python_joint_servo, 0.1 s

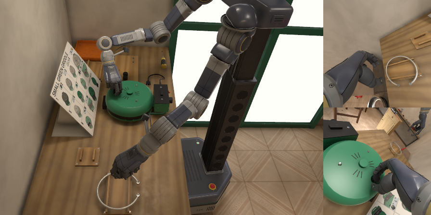R joints 7 42 -32 49 57 -87 -92, 509 -44 123, 0 -1 -100, -28 96 -1, 28, tips 14 23 124, 24 66 126, 6 67 126, -10 42 56, -22 42 51. L joints 32 33 18 77 14 -80 -39, 501 503 209, 0 0 -100, -99 -16 0, 42, tips 15 -18 124, 23 -75 126, 6 -75 125, -10 -40 66, -21 -39 60. Torso joints 747. Base. Camera 547 1086 1092, -18 -70 -69, -98 17 8
right.servo_j([0.114, 0.728, -0.551, 0.856, 0.995, -1.511, -1.599])
right.gripper.move(0.028)
right.move_thumb(0.014, 0.023, 0.124)
right.move_index(0.024, 0.066, 0.126)
right.move_middle(0.006, 0.067, 0.126)
right.move_ring(-0.010, 0.042, 0.056)
right.move_little(-0.022, 0.042, 0.051)
left.servo_j([0.563, 0.573, 0.306, 1.342, 0.245, -1.390, -0.689])
left.gripper.move(0.042)
left.move_thumb(0.015, -0.018, 0.124)
left.move_index(0.023, -0.075, 0.126)
left.move_middle(0.006, -0.075, 0.125)
left.move_ring(-0.010, -0.040, 0.066)
left.move_little(-0.021, -0.039, 0.060)
torso.move(0.747)
base.move(0.000, 0.000, 0.000)

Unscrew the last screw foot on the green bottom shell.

right.servo_j([0.179, 0.536, -0.510, 1.136, 0.833, -1.338, -1.171])
right.gripper.move(0.033)
right.move_thumb(0.015, 0.023, 0.124)
right.move_index(0.024, 0.071, 0.125)
right.move_middle(0.006, 0.071, 0.125)
right.move_ring(-0.010, 0.040, 0.060)
right.move_little(-0.021, 0.040, 0.056)
left.servo_j([0.564, 0.573, 0.306, 1.340, 0.245, -1.388, -0.690])
left.move_index(0.023, -0.076, 0.126)
left.move_little(-0.021, -0.039, 0.059)
